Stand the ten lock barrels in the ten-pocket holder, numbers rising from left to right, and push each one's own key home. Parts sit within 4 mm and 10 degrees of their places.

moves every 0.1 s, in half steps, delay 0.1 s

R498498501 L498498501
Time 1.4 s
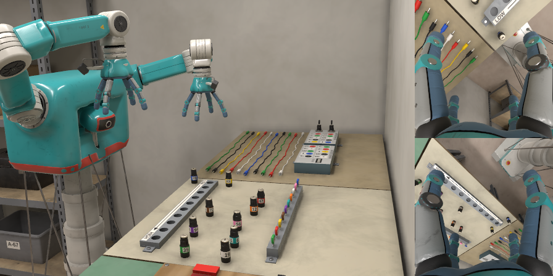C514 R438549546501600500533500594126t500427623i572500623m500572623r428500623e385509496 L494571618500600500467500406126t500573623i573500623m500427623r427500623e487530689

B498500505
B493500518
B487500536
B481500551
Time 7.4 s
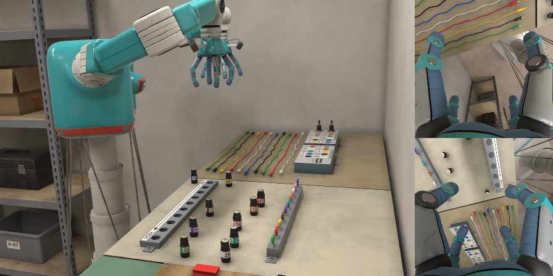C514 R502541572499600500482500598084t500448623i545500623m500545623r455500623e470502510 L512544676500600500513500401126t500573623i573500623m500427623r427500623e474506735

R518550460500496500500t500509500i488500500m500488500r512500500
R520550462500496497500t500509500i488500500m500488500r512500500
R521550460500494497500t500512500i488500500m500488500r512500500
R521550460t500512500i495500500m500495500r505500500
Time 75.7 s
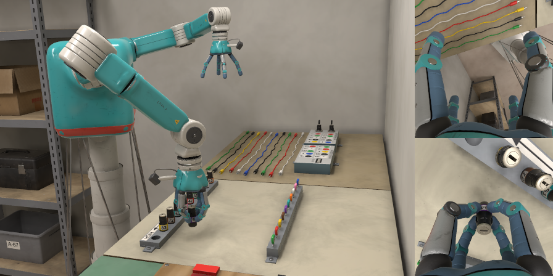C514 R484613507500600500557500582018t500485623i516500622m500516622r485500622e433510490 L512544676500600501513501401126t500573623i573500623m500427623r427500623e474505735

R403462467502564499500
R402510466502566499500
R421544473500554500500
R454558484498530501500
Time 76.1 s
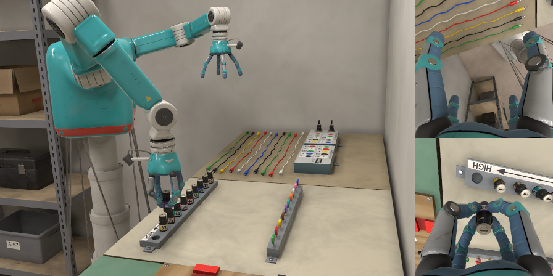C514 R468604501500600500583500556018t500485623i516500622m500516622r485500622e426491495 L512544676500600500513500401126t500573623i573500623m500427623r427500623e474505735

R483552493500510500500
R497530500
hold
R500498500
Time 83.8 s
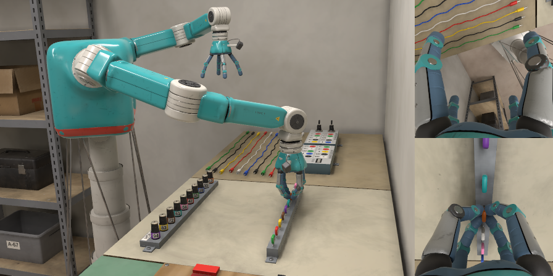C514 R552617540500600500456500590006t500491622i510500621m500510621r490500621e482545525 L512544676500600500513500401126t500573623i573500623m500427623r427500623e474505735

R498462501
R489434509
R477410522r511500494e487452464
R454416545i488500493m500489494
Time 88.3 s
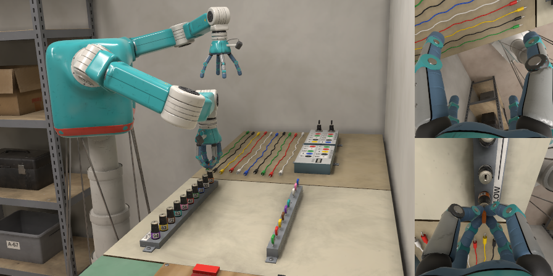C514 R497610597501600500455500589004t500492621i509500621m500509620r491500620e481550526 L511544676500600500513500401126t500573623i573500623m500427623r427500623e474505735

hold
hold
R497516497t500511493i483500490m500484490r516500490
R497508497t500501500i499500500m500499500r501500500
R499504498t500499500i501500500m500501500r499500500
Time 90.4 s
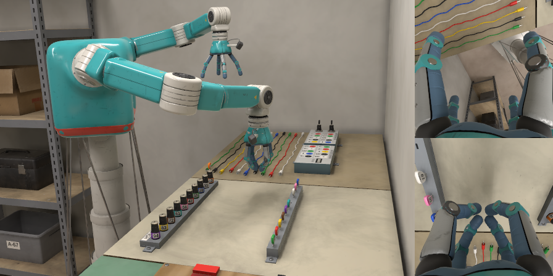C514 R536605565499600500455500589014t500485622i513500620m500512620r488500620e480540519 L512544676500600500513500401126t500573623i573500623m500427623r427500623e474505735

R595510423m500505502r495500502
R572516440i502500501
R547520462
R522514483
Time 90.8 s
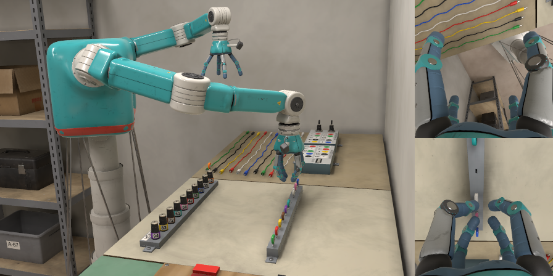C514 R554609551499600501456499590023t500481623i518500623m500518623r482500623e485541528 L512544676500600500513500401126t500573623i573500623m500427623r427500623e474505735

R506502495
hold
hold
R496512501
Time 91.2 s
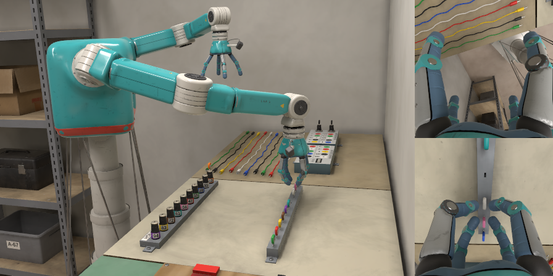C514 R556610550500600500456500590024t500481623i519500623m500518623r481500623e487542531 L512544676500600500513500401126t500573623i573500623m500427623r427500623e474505735

R496526501t500504500i496500500m500496500r504500500
R496532501i495500500m500495500r505500500
R497528500t500505500i495500500m500495500r505500500
R497518500t500504500i495500500m500495500r505500500
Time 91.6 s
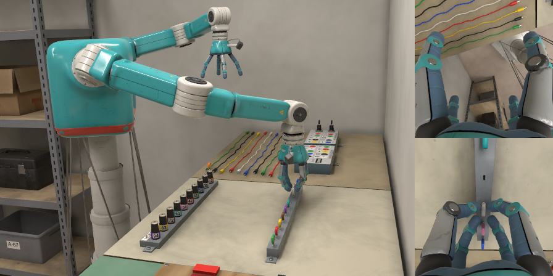C514 R555616550500600500456500590017t500485623i515500623m500515623r485500623e487544532 L512544676500600500513500401126t500573623i573500623m500427623r427500623e474505735

Rt500506497i490500495m500490495r509500495
Rt500502500i498500500m500498500r502500500
R499496498t500504498i493500497m500493497r507500497
R499492498t500510495i485500492m500486492r515500492
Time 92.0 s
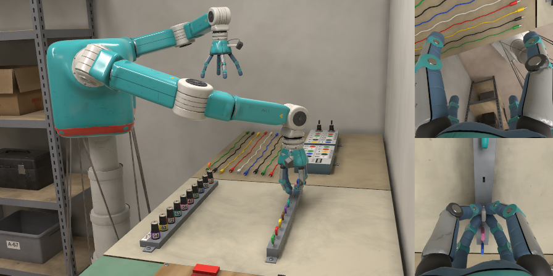C514 R555618550500600500456500590010t500488623i512500623m500511623r488500623e487546533 L512544676500600500513500401126t500573623i573500623m500427623r427500623e474505735

R497470500t500513493i481500488m500481488r519500488
R494444502t500510494i484500490m500484490r516500490
R475420514t500508495i487500492m500487492r513500492e488458455
R447410530t500507496i488500493m500488493r512500493
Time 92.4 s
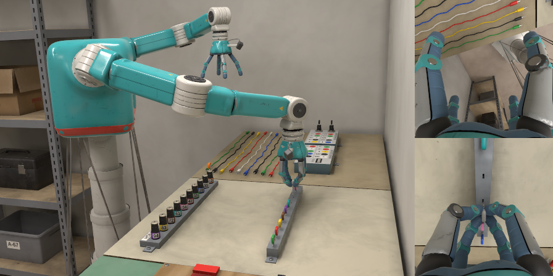C514 R554610550500600500456500590006t500490622i509500622m500510622r490500622e486543530 L512544676500600500513500401126t500573623i573500623m500427623r427500623e474505735

R414434548i489500494m500489494r511500494
R389468561
R377490569
R376496570500498503500
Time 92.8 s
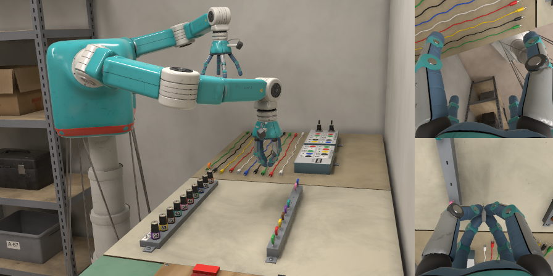C514 R536598561501600500456501590006t500490622i510500622m500510622r490500622e479536517 L512544676500600500513500401126t500573623i573500623m500427623r427500623e474505735

R377500572
R377500572
R379498571
R385498565e505512509
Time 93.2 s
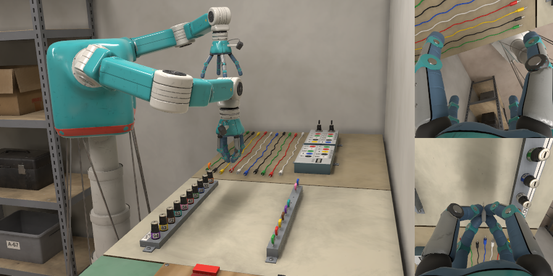C514 R510598576501600499455501590006t500490622i510500622m500510622r490500622e475537513 L512544676500600500513500401126t500573623i573500623m500427623r427500623e474505735

R408502553
R436504537
R466504519t500506496m500490494
R488500505501500502500r510500494
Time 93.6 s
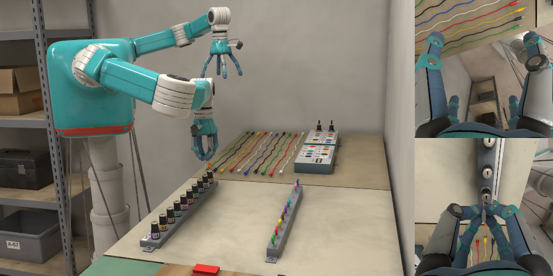C514 R493599586500600499455501590007t500490622i510500622m500510622r490500622e476541515 L512544676500600500513500401126t500573623i573500623m500427623r427500623e474505735

Rt500507496
Rt500508496i488500493m500488493r513500493
R500498500t500510495i485500491m500485492r515500492
R501510502m500485491r515500491
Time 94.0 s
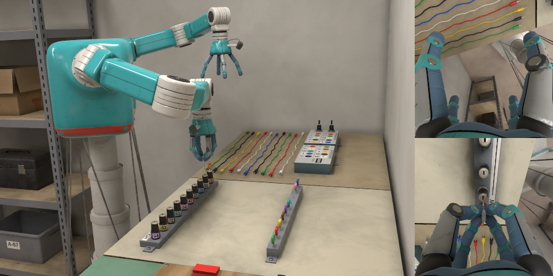C514 R492599586500600500455500590007t500490622i510500622m500510622r490500622e476541515 L512544676500600500513500401126t500573623i573500623m500427623r427500623e474505735

R501522502
R500524500t500508495i486500492m500487492r513500492
R497518500t500508496i487500493m500488493r512500493
R497512500t500507496i488500493
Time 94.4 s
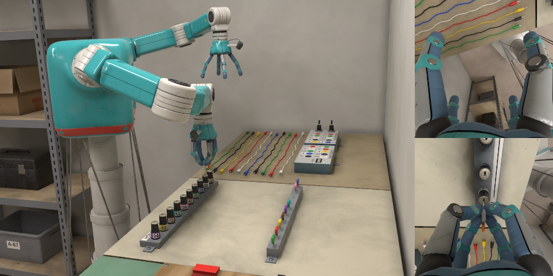C514 R493604586500600500455500590006t500490622i509500622m500510622r490500622e476543516 L512544676500600500513500401126t500573623i573500623m500427623r427500623e474505735

R497508500m500489494r511500494
Ri489499493
Ri489499494
R500498500
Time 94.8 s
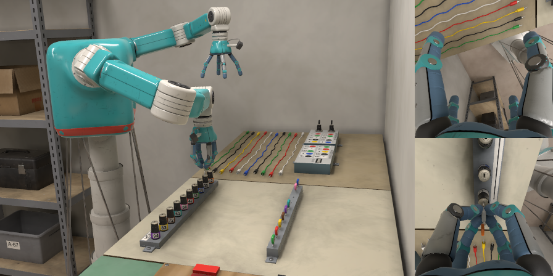C514 R493606586500600500455500590006t500490622i510500622m500510622r490500622e475544516 L512544676500600500513500401126t500573623i573500623m500427623r427500623e474505735

hold
R500500500
R498508501
R497514500
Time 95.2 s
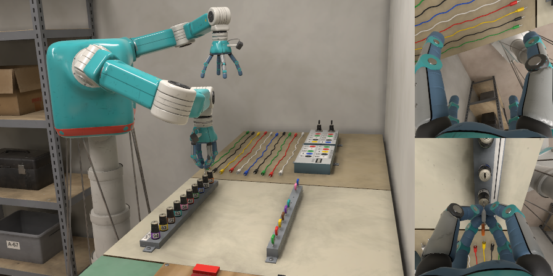C514 R493606586500600500455500590006t500490622i510500622m500510622r490500622e475544516 L512544676500600500513500401126t500573623i573500623m500427623r427500623e474505735

R499518498
R499522498
R497524500
R497522500
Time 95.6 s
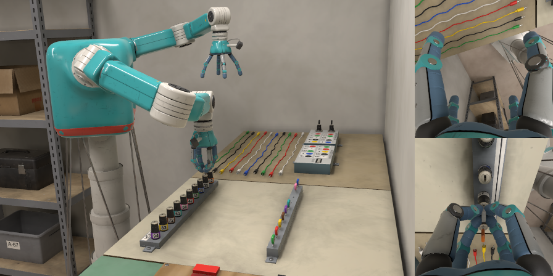C514 R493609586500600500456500590006t500490621i510500622m500509622r490500622e475546516 L512544676500600500513500401126t500573623i573500623m500427623r427500623e474505735

R499522498t500508496i487500493m500487493r513500493
Rt500509495i485500491m500486491r514500491
Rt500510495i484500490m500484491r516500491
Ri483500490m500484491r516500491
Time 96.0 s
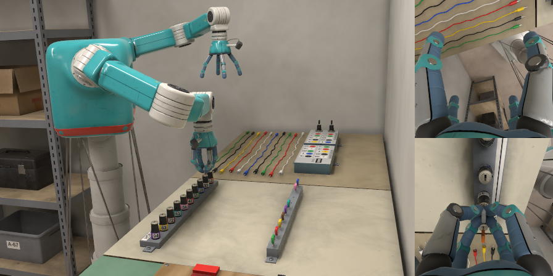C514 R493610587500600500455500590005t500490621i509500621m500509621r491500621e475547516 L512544676500600500513500401126t500573623i573500623m500427623r427500623e474505735

Rt500514491i478500485m500479486r521500486
R497522497t500520486i471500476m500471477r529500477
R497526497t500520485i470500475m500470476r530500476
hold
Rt500520486
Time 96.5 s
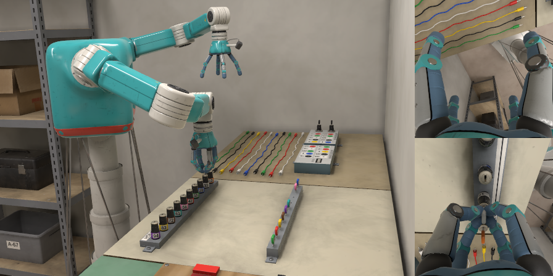C514 R493610586501600500455500589004t500491620i509500621m500508620r491500620e475547516 L511544676500600500513500401126t500573623i573500623m500427623r427500623e474505735

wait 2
R499516498t500511494i483500490m500483490r516500490
R499508498t500500499i499500500m500499500r501500500
R499502498t500499500i501500500m500501500r499500500
R499500498t500498500i502500500m500502500r498500500
Rt500497500i503500500m500503500r497500500
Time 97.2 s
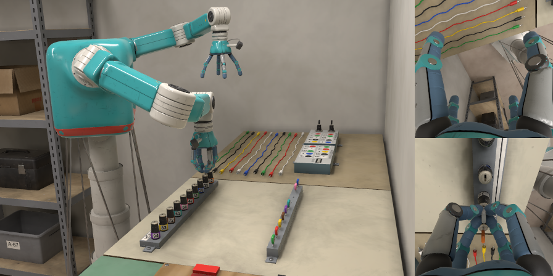C514 R493610586500600500455500590007t500489621i510500621m500510621r490500621e475547516 L512544676500600500513500401126t500573623i573500623m500427623r427500623e474505735

R497500500t500491501i510500501m500509501r491500501
R497494500t500487502i514500502m500514502r487500502
R499482498r488500502
R502464499t500495501i506500501m500507501r493500501
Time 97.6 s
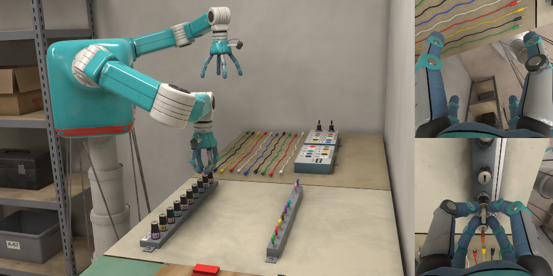C514 R493610586500600500456500590024t500481622i519500622m500518622r482500621e475547516 L512544676500600500513500401126t500573623i573500623m500427623r427500623e474505735

R511454498t500504501i496500501m500497501r503500501
R550462488t500504500i495500500m500496500r503500500
R592478478t500504500m500496500r504500500
R615494474t500503499i495500498m500496499r504500499
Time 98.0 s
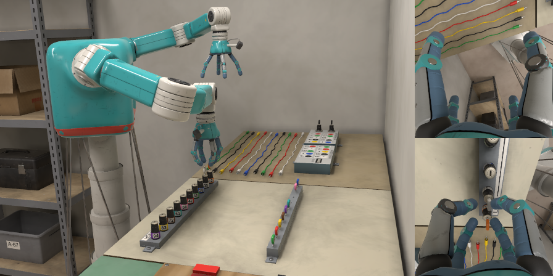C514 R497602585500600500455500589029t500479623i521500624m500522623r478500623e476542516 L512544676500600500513500401126t500573623i573500623m500427623r427500623e474505735

R622504473t500508497i489500495m500490496r511500496
R623510471t500501499i497500499m500498499r502500499
R623510471500500497500t500504498i493500497m500493497r506500497
R624510472t500497502i505500503m500504503r496500503
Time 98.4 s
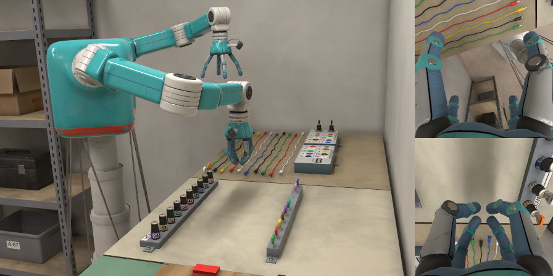C514 R523603580499600500455499589017t500485621i513500620m500515621r485500621e481541521 L512544676500600500513500401126t500573623i573500623m500427623r427500623e474505735

R621510472t500497502
R610508474m500505502r496500502
R597506477
R584510481499502496500m500501500r499500500
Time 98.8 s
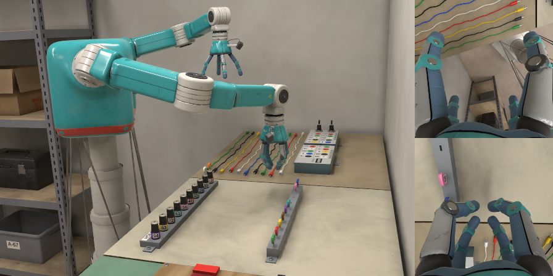C514 R548606574499600501455499589023t500482623i517500623m500518623r482500623e488541534 L512544676500600500513500401126t500573623i573500623m500427623r427500623e474505735

R565516486i501500500
R539518490
R517508496499500498500
R503500497
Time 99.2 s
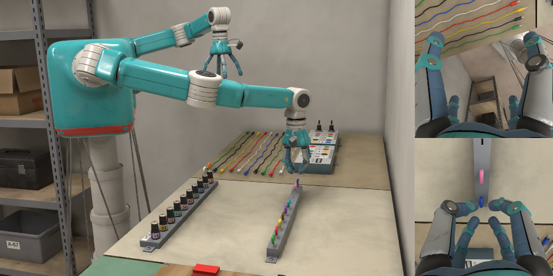C514 R562609571500600501456499590024t500481623i518500623m500519623r481500623e494542550 L512544676500600500513500401126t500573623i573500623m500427623r427500623e474505735

hold
hold
hold
R496512498
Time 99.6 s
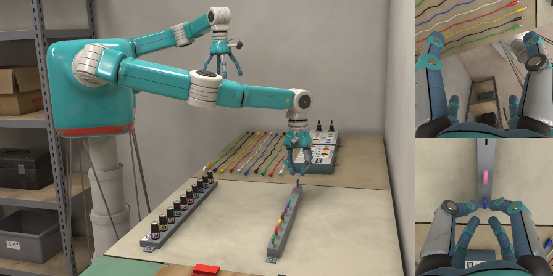C514 R563610571500600500456500590024t500481623i519500623m500519623r481500623e494542551 L512544676500600500513500401126t500573623i573500623m500427623r427500623e474505735

R496526498t500504500i495500500m500496500r504500500
R497532500t500505500m500495500r505500500
R498528501t500505500i494500500m500495500r505500500
R497516500t500504500i495500500m500495500r505500500
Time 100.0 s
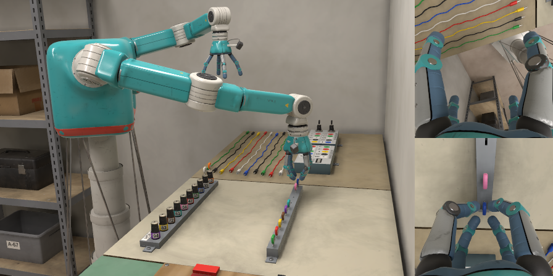C514 R562615571500600500456500590019t500484623i516500624m500516623r484500623e494544553 L512544676500600500513500401126t500573623i573500623m500427623r427500623e474505735

R497504500t500506497i490500495m500490496r509500496
Rt500502500i498500500m500497500r502500500
Rt500504498i493500497m500494497r506500497
R497492500t500509495i487500493m500488493r512500493
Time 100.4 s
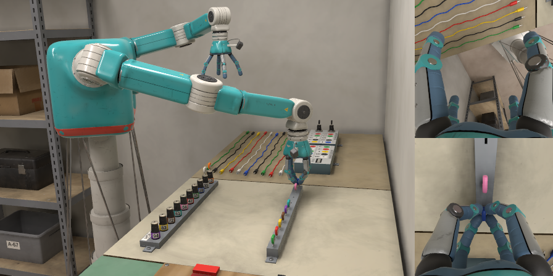C514 R562617571500600500456500590010t500488623i511500623m500511623r488500623e494545555 L512544676500600500513500401126t500573623i573500623m500427623r427500623e474505735

R497472500t500510494i485500491m500486492r514500492
R494448500t500507496i488500493m500490494r511500494
R479430503i489500494e493468437
R457426503t500507496m500490494e483468417
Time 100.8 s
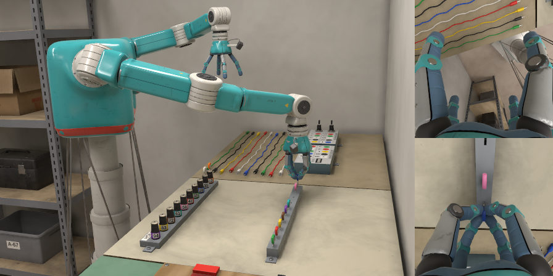C514 R562612571500600500456500590007t500490622i510500622m500510622r490500622e493543550 L512544676500600500513500401126t500573623i573500623m500427623r427500623e474505735

R439434503i488500493r511500494e476474415
R415458505e468484414
R394480509
R374492511500498503500
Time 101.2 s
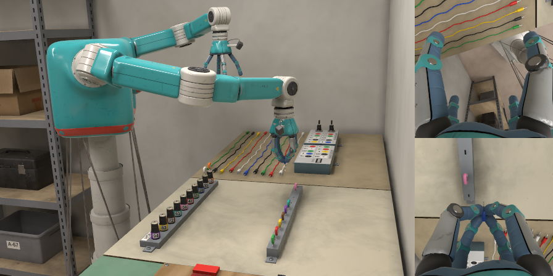C514 R550599571501600500456501590007t500490622i510500622m500510622r490500622e489538532 L512544676500600500513500401126t500573623i573500623m500427623r427500623e474505735

R364496511
R357498512
R356498511
R356498511
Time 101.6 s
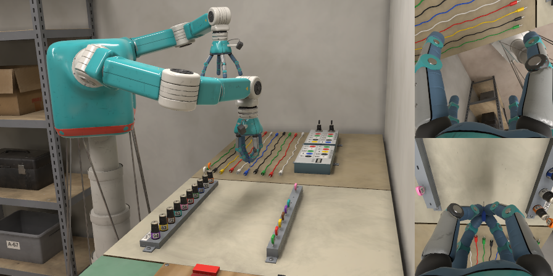C514 R523598573501600499456501590007t500490622i510500622m500510622r490500622e478537516 L512544676500600500513500401126t500573623i573500623m500427623r427500623e474505735

R360498513503500503500
R383500511
R414504508
R450504503
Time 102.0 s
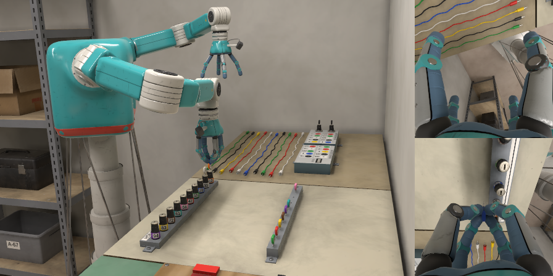C514 R495598575500600500456500590007t500490622i510500622m500510622r490500622e469536507 L512544676500600500513500401126t500573623i573500623m500427623r427500623e474505735

hold
hold
hold
R498512501
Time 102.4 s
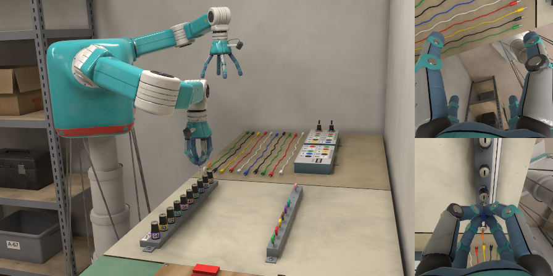C514 R489599575500600500456500590007t500490622i510500622m500510622r490500622e467537506 L512544676500600500513500401126t500573623i573500623m500427623r427500623e474505735

R497524503
R498526501
R500518500t500508496i487499493r512499494
R500512500
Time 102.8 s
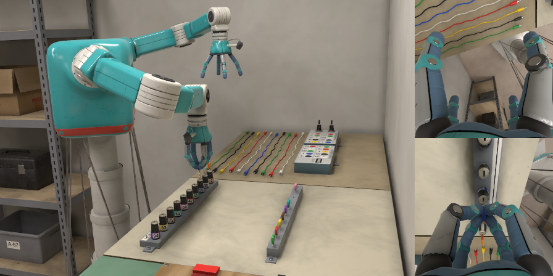C514 R489603575500600500456500590007t500490622i510500622m500510622r490500622e467540506 L512544676500600500513500401126t500573623i573500623m500427623r427500623e474505735

R497508500
R497506500
Ri488499493m500490495r511499494
hold
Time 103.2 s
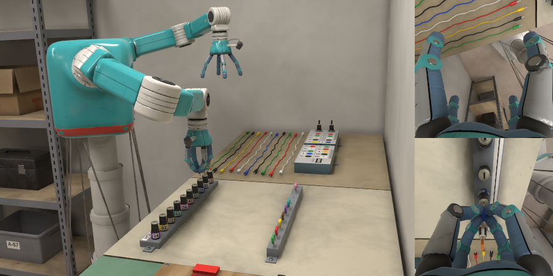C514 R489606575500600500456500590007t500490622i510500622m500510622r490500622e467541506 L512544676500600500513500401126t500573623i573500623m500427623r427500623e474505735

Rt500507496i488499493r510499494
R498500501i489499493m500491495r510499494
R498508501i489499494r510499495
R499516498i489499494r510499495
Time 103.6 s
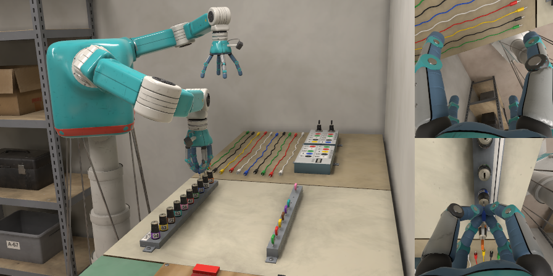C514 R489606575500600500456500590007t500490622i510500622m500510622r490500622e467541507 L512544676500600500513500401126t500573623i573500623m500427623r427500623e474505735

R499522498i488499493m500490494r511499494
R497524500t500508496i487499493m500489494r512499493
R497524500i487499493r512499493
R497528500t500509495i486499492m500488494r513499493
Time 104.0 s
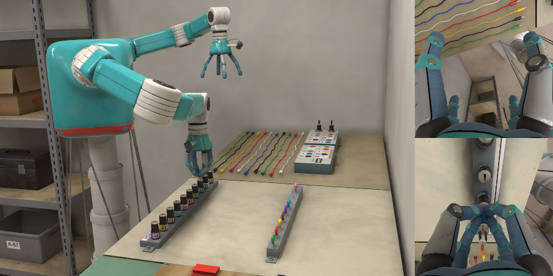C514 R489609575500600500456500590006t500490622i509500622m500510621r490500621e467543507 L512544676500600500513500401126t500573623i573500623m500427623r427500623e474505735

R499528498i485500491m500486492r514500492
Rt500510495i484500491m500485492r515500492
Rt500511493i482500489m500483490r517500490
Rt500512493i481500488m500482489r518500489
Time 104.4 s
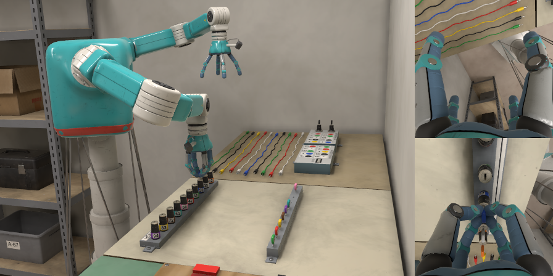C514 R489610576501600500456500590005t500491621i509500621m500509620r491500620e467543507 L511544676500600500513500401126t500573623i573500623m500427623r427500623e474505735

R497524497t500509495i485500491m500486492r514500492
R497516497t500503499i495500498m500495498r505500498
R497508497t500499500i501500500m500501500r499500500
R499504498t500498500i502500500m500502500r498500500
R497502500t500497500i503500500m500503500r497500500
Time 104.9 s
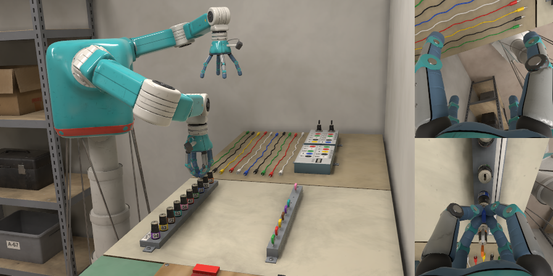C514 R489609576500600500456500590007t500490621i510500621m500510621r490500620e467543507 L512544676500600500513500401126t500573623i573500623m500427623r427500623e474505735

R497500500t500496500i504500500m500504500r496500500
Rt500488501i513500501m500513502r487500502
R499492498t500487502i513500502m500515503r485500503
R499482498t500492501i509500501m500509502r490500502
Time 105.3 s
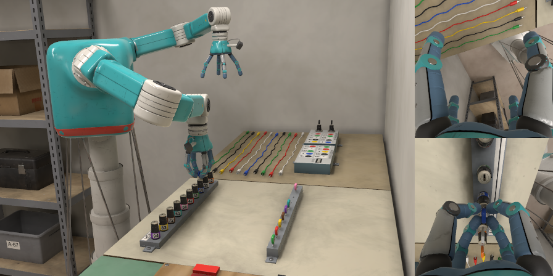C514 R489610576500600500456500590019t500484622i516500621m500516621r484500621e467543507 L512544676500600500513500401126t500573623i573500623m500427623r427500623e474505735

R503462495i504500501r496500501
R507450483t500504501i497500501m500497501r503500501
R521462445t500504500m500496500
R538480404t500505500i495500500m500495500r505500500
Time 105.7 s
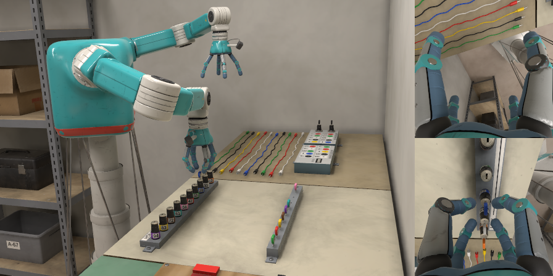C514 R490603574500600500456500590034t500476623i524500623m500524623r476500623e466539505 L512544676500600500513500401126t500573623i573500623m500427623r427500623e474505735

R547494380t500503499i496500498m500495498r505500498
R549502376t500509496i487500494m500487494r513500494
R552506376t500502499i496500499m500497499r504500499
R552508376t500505498i492500497m500493497r508500497
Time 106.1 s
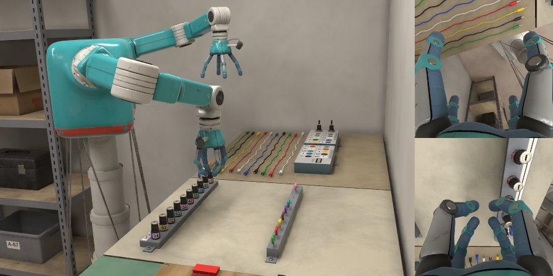C514 R499602551500600500456500590020t500483622i517500621m500516621r483500621e455527496 L512544676500600500513500401126t500573623i573500623m500427623r427500623e474505735

R550508375t500495502i506500503m500506503r495500503
R550506375t500496502i506500503m500505503e489486494
R550506375i506500503
R552506376499500498500
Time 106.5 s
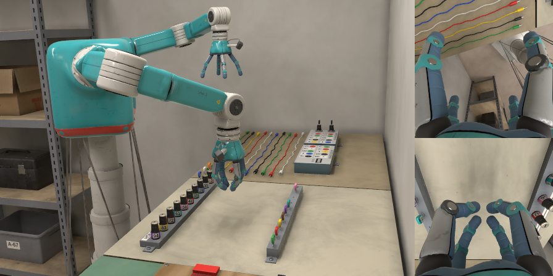C514 R510604524499600500456499590021t500482622i516500622m500516622r484500622e450523494 L512544676500600500513500401126t500573623i573500623m500427623r427500623e474505735

R550508375
R550506377
R548504384
R545504393
